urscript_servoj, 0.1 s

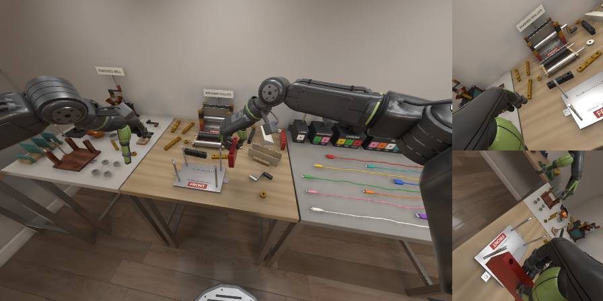R joints 104 24 -98 85 115 -55 -39, 514 15 201, 18 -4 -98, -3 100 -4, 13, tips 16 33 124, 21 61 126, 5 60 125, -12 54 121, -28 56 109. L joints 116 75 -99 121 77 -74 48, 451 308 233, 0 0 -100, -100 1 0, 96, tips 15 12 123, 21 -106 124, 4 -106 125, -13 -107 122, -28 -104 102. Torso joints 435. Base. Camera 107 8 551, 74 6 -67, 8 -100 0
servoj([1.8157, 0.4107, -1.7140, 1.4792, 2.0116, -0.9527, -0.6867]) # right
rq_move(221) # right
set_thumb([0.016, 0.033, 0.124]) # right
set_index([0.021, 0.061, 0.126]) # right
set_middle([0.005, 0.060, 0.125]) # right
set_ring([-0.012, 0.054, 0.121]) # right
set_little([-0.028, 0.056, 0.109]) # right
servoj([2.0198, 1.3053, -1.7333, 2.1143, 1.3405, -1.2941, 0.8377]) # left
rq_move(0) # left
set_thumb([0.015, 0.012, 0.123]) # left
set_index([0.021, -0.106, 0.124]) # left
set_middle([0.004, -0.106, 0.125]) # left
set_ring([-0.013, -0.107, 0.122]) # left
set_little([-0.028, -0.104, 0.102]) # left
set_torso([0.435])
set_base([0.000, 0.000, 0.0000])

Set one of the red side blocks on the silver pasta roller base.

servoj([1.8280, 0.2943, -1.7063, 1.4101, 1.9959, -0.9503, -0.6310]) # right
rq_move(255) # right
set_thumb([0.016, 0.054, 0.117]) # right
set_index([0.021, 0.047, 0.121]) # right
set_middle([0.004, 0.055, 0.123]) # right
set_ring([-0.012, 0.053, 0.121]) # right
servoj([2.0188, 1.3050, -1.7339, 2.1157, 1.3391, -1.2930, 0.8399]) # left
